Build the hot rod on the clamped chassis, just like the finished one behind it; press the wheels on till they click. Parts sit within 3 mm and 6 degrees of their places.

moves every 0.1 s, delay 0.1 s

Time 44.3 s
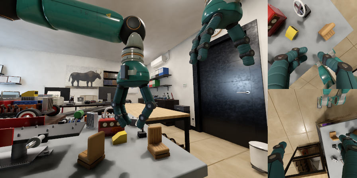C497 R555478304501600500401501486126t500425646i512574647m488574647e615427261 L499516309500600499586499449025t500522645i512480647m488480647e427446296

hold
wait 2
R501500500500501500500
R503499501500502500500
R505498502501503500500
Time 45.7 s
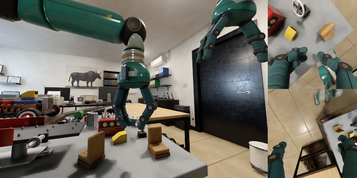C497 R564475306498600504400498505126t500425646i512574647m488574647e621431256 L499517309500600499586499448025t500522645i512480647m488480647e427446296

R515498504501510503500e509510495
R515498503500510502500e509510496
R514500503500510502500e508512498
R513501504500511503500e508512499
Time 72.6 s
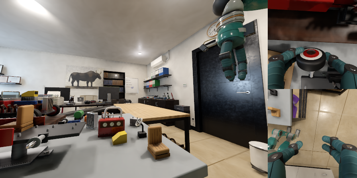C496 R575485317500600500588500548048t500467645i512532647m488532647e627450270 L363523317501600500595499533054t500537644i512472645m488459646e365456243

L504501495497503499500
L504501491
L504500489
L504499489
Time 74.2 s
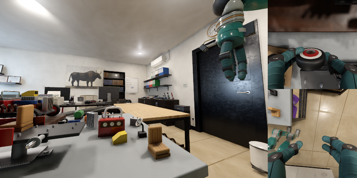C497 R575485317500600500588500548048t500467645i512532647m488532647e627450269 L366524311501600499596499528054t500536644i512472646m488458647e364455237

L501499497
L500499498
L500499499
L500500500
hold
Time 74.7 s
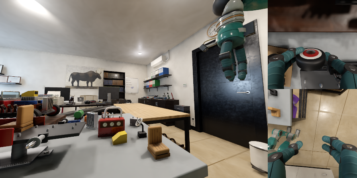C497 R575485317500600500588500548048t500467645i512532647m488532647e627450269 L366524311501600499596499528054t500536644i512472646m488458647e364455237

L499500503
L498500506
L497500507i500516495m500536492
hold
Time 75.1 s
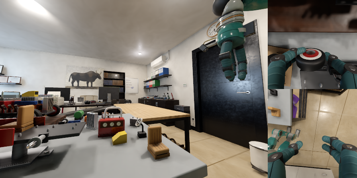C496 R575485317500600500588500548048t500467645i512532647m488532647e627450270 L366524312502600498596499528052t500536644i512477645m488458647e364456239

Li500512496m500536491
hold
L498499506
L497494506
L497487506
L497472506i500514495m500535492
L497456507
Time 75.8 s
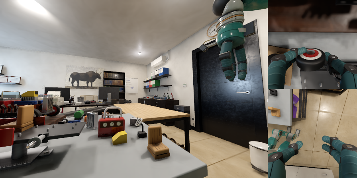C496 R575485317500600500588500548048t500467645i512532647m488532647e627450270 L366523311502600497596499528051t500536644i512478644m488458647e364456239

L497450509
L497467509500499500500t500473489i500511497m500535489
L496498511t500487497i500513497m500519495
L496523509499500500500t500518512i500489507m500489507
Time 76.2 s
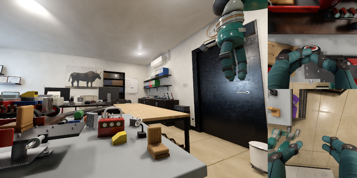C496 R575485317500600500588500548048t500467645i512532647m488532647e627450270 L365507315501600499596499528000t500502633i512492639m488492639e365453241

L498522504t500515512i500492507m500491508
L500508501t500510509i500495505m500494505
Lt500497503m500500502
Lt500492501i500504501m500503501
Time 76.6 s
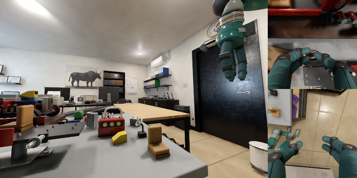C497 R575485317500600500588500548048t500467645i512532647m488532647e627450270 L364514317502600498596499528009t500513645i512487646m488487646e366455244

Li500504501m500504501
L500499500i500505500m500505500
L501494500i500506500m500506500
L503489501500499500500m500506499
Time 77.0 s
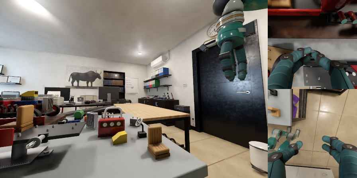C497 R575485317500600500588500548048t500467645i512532647m488532647e627450270 L364514317501600498596499528000t500506646i512491647m488489647e366455244

L515488507500496500500t500490495i500508496m500508496
L529491514500493500500t500484491i500512493m500511494
L542495520500489500500t500493495i500504496m500503497
L550499523500486500500t500511500i500490500m500490501
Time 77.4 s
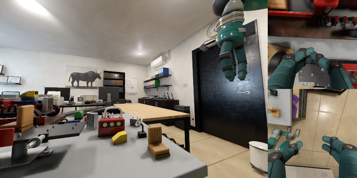C496 R575485317500600500588500548048t500467645i512532647m488532647e627450270 L371509320502600498594499534000t500502644i512496646m488496645e367454247

L554501525501486500500t500522502i500481502m500482502
L554500525501486500500t500521502i500481502m500482502e516495530
L553500525500486500500t500514501
L553500525500486500500
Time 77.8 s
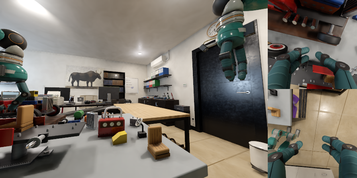C497 R575485317500600500588500548048t500467645i512532647m488532647e627450270 L394509330502600499585499553021t500519645i512481647m488481647e373453259

L554501525501486500500i500498500
L554501525501486500500
L554501525500485500500e533497534
L554501525500485500500e537496533
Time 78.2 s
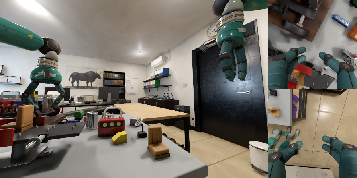C496 R575485317500600500588500548048t500467645i512532647m488532647e627450270 L418510341501600499572500570032t500525645i512476647m488476647e384453275

L554500525501486501500
L551501524501487501500
L546501521501488500500
L538502517501489500500
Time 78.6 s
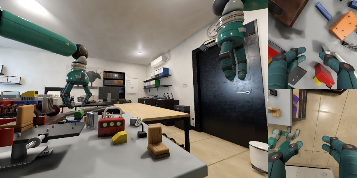C496 R575485317500600500588500548048t500467645i512532647m488532647e627450270 L441510352500600499555500583032t500525645i512476647m488476647e402452289

L523506511
L509510505500498500500
L501508501
hold
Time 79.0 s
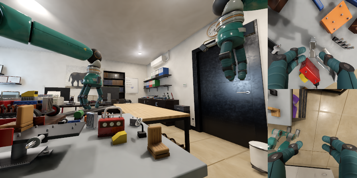C497 R575485317500600500588500548048t500467645i512532647m488532647e627450270 L453512357500600500546500589032t500525645i512476647m488476647e412454294

hold
hold
L500503500
L500508500500501500500
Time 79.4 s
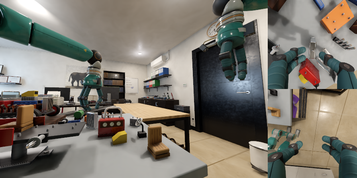C496 R575485317500600500588500548048t500467645i512532647m488532647e627450270 L453513357500600500546500589032t500525645i512476647m488476647e412454294

L500514499500502500500
L500518499
L499516500
L500511500
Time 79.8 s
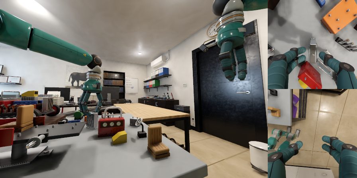C496 R575485317500600500588500548048t500467645i512532647m488532647e627450270 L452519356500600500548500588032t500525645i512476647m488476647e411457295

hold
Lt500496500i500505500m500505500
L500500500t500495500i500506500
Lm500505500
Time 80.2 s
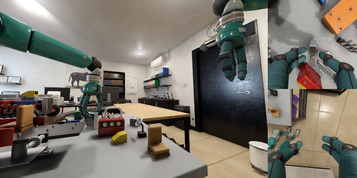C496 R575485317500600500588500548048t500467645i512532647m488532647e627450270 L453521356500600500548500588028t500523645i512478647m488478647e411458295

Lt500495500i500506500m500505500
Lt500495500i500506500m500505500
Li500506500m500505500
Lt500501500i500501500m500506500
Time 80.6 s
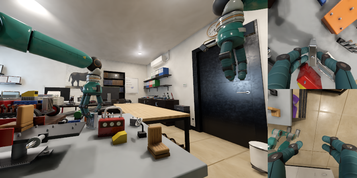C497 R575485317500600500588500548048t500467645i512532647m488532647e627450270 L453521357500600500548500588018t500519646i512484647m488484647e411458295

Lt500497499i500503499m500502499
Lt500490497i500507497m500505498
Lt500484494i500511496m500508496
L500499500t500483493i500512495m500511495
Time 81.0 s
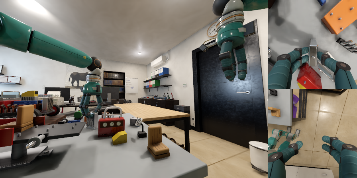C497 R575485317500600500588500548048t500467645i512532647m488532647e627450270 L453521357500600500548500588016t500518646i512485647m488485647e411458295

L500494500i500513495m500512495
L500485500
L499472500
L498462499500499500500
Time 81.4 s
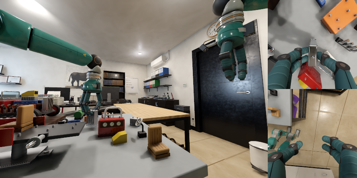C497 R575485317500600500588500548048t500467645i512532647m488532647e627450270 L452517356500600500548500588015t500517645i512485647m488485646e411457295

L491459493500493500500
L482462484500486500500e483476484
L469472474500475500500
L459482466500465500500
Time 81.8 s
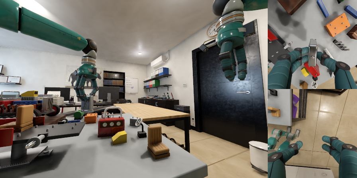C497 R575485317500600500588500548048t500467645i512532647m488532647e627450270 L447500352500600500533500594015t500517645i512485647m488485646e408448290

L454487462500461500500
L454488461500461500500
L455489461500461500500
L454489460499461500500
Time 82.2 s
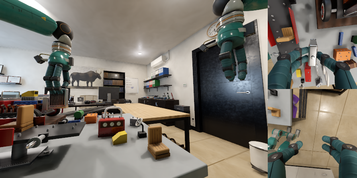C497 R575485317500600500588500548048t500467645i512532647m488532647e627450270 L427495335500600501476499597015t500517645i512485647m488485646e389443275

L454489460499461500500e470497454
L454489461499461500500e474498453
L455489462500462500500
L454489461500462500500
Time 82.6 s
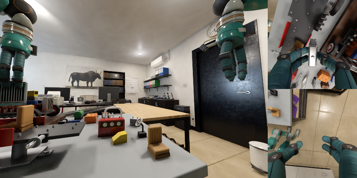C496 R575485317500600500588500548048t500467645i512532647m488532647e627450270 L406490318500600500426500567015t500517645i512485647m488485646e374442254

L454489461499461500500
L455488461499462500500
L455489462500462500500
L456491463500462500500
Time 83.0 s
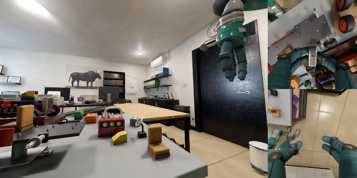C497 R575485317500600500588500548048t500467645i512532647m488532647e627450269 L386486301501600501401500515015t500517645i512485647m488485646e366447234

L464497469499467500500
L473506477499473500500
L483517486499484501500
L491525492
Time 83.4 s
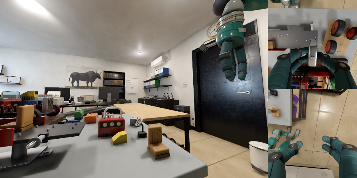C496 R575485317500600500588500548048t500467645i512532647m488532647e627450270 L371486289501600501405501468015t500517645i512485647m488485646e363453220

L495529496
L498529499
L500523500
L501516500e499505497
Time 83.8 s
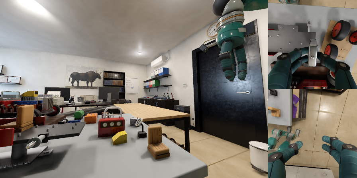C496 R575485317500600500588500548048t500467645i512532647m488532647e627450270 L369499287500600500406500467015t500517645i512485647m488485646e363455215

L501508500
hold
hold
hold
L499503501500500498500
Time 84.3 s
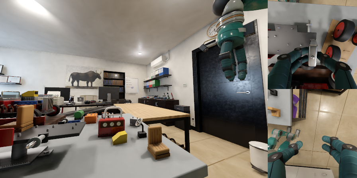C497 R575485317500600500588500548048t500467645i512532647m488532647e627450270 L369502287500600500406500467015t500517645i512485647m488485646e363456214

L499506502500501497500
L499507502
L500507501
L500506500
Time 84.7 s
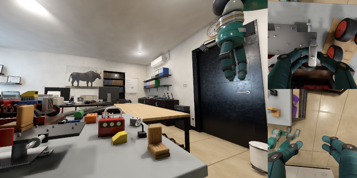C497 R575485317500600500588500548048t500467645i512532647m488532647e627450270 L369504288503600500405503468015t500517645i512485647m488485646e363456214

L500505499
hold
L500501500
hold
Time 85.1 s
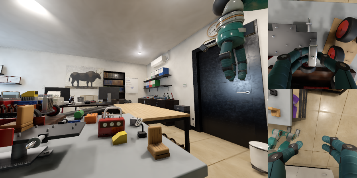C496 R575485317500600500588500548048t500467645i512532647m488532647e627450270 L369506288503600500405503468014t500517645i512485647m488485646e363457214

hold
L500502500t500489496i500510497m500509497
Lt500496499i500503499m500503499
Lt500501500i500499500m500499500
Lt500502500i500498500m500498500
Lt500503500i500497500m500497500
Lt500504500i500496500m500496500
hold
Lt500501500i500496500m500497500
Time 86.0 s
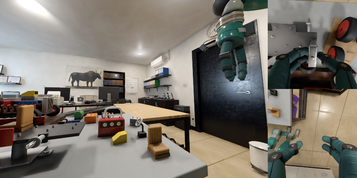C497 R575485317500600500588500548048t500467645i512532647m488532647e627450270 L369507288503600500405503468022t500521645i512482647m488482647e363457214

Li500498500
Lt500501500
L500499500t500501500m500499500
L500496500
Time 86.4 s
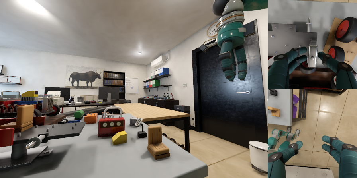C497 R575485317500600500588500548048t500467645i512532647m488532647e627450270 L369507288503600500405503468026t500522646i512479647m488479647e363457214

L500492500
L500485500
L500479500
L495475501500502500500
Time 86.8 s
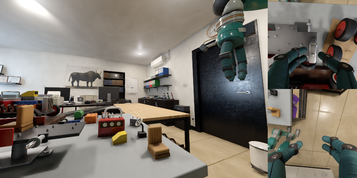C497 R575485317500600500588500548048t500467645i512532647m488532647e627450270 L369502288503600500405503468027t500523646i512479647m488479647e363456214

L491475502500505499500t500504500i500496500m500496500
L490484503500515498500t500512500i500488500m500488500
L489494503500525497500t500520500i500480500m500480500
L488499503500529496500t500524500i500475500m500475500
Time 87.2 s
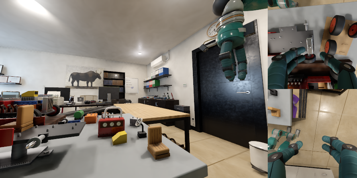C496 R575485317500600500588500548048t500467645i512532647m488532647e627450270 L365493289505600500401505484041t500530646i512472647m488472647e363455217

L487502503500531496500t500523500i500476499m500476500
L486504503500531496500
L485506503499531496500
L484507504498531496500
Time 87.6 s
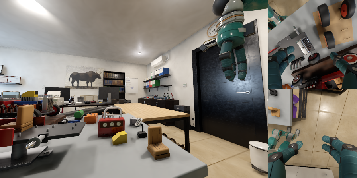C496 R575485317500600500588500548048t500467645i512532647m488532647e627450270 L360494290511599496405511530092t500555646i512446647m488446647e363454220

L484506505498531496500
L484506504498531496500
L485507504497531497500
L485507504497531497500e504494519
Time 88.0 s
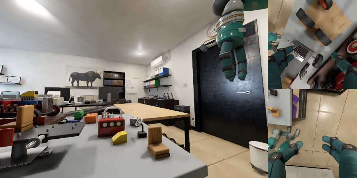C497 R575485317500600500588500548048t500467645i512532647m488532647e627450270 L352497292513598487430519569094t500556646i512445646m488445647e363452227

L485507504497530498500e504493519
L487506504497530498500e503498518
L488509503496529499500e502502516
L490511503497524499500e502501512
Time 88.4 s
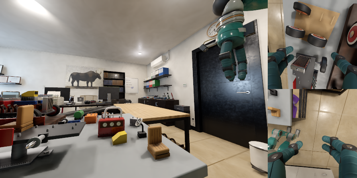C496 R575485317500600500588500548048t500467645i512532647m488532647e627450270 L346500293509597477468525592094t500556646i512445646m488445647e365451236

L492514502498517499500
L494518501499509500500
L496521501
L499516501
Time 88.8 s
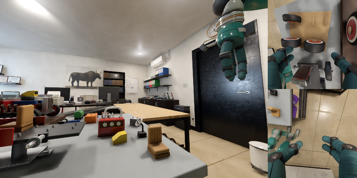C496 R575485317500600500588500548048t500467645i512532647m488532647e627450270 L343507294504596473489527595095t500556646i512445646m488445647e366451239

L500510500
L500505500
hold
hold
